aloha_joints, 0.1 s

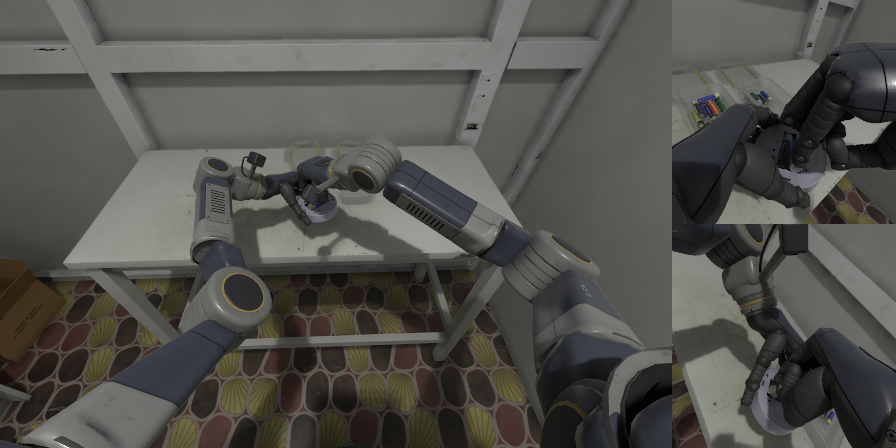R joints 31 67 -71 86 49 -55 20, 620 -42 154, 22 16 -96, 83 49 27, 0, tips 23 46 82, 17 50 125, 6 43 80, -10 40 69, -23 38 63. L joints -21 66 54 35 11 -81 -25, 644 -56 106, -37 -66 -66, -87 50 -2, 89, tips 15 4 125, 21 -101 124, 4 -99 125, -12 -91 121, -27 -92 108. Torso joints 576. Camera 114 -15 598, 68 -12 -72, -17 -98 0
[-0.369, 1.160, 0.951, 0.605, 0.189, -1.422, -0.442, 0.93, 0.015, 0.004, 0.125, 0.021, -0.101, 0.124, 0.004, -0.099, 0.125, -0.012, -0.091, 0.121, -0.027, -0.092, 0.108, 0.541, 1.172, -1.241, 1.505, 0.862, -0.960, 0.354, 0.00, 0.023, 0.046, 0.082, 0.017, 0.050, 0.125, 0.006, 0.043, 0.080, -0.010, 0.040, 0.069, -0.023, 0.038, 0.063, 0.576]

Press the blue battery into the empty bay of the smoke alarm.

[-0.371, 1.159, 0.951, 0.608, 0.189, -1.423, -0.441, 0.77, 0.016, -0.032, 0.126, 0.021, -0.074, 0.126, 0.004, -0.084, 0.124, -0.012, -0.091, 0.121, -0.027, -0.092, 0.108, 0.540, 1.167, -1.243, 1.500, 0.860, -0.953, 0.350, 0.00, 0.021, 0.044, 0.080, 0.018, 0.048, 0.124, 0.006, 0.043, 0.075, -0.010, 0.040, 0.067, -0.022, 0.038, 0.059, 0.576]
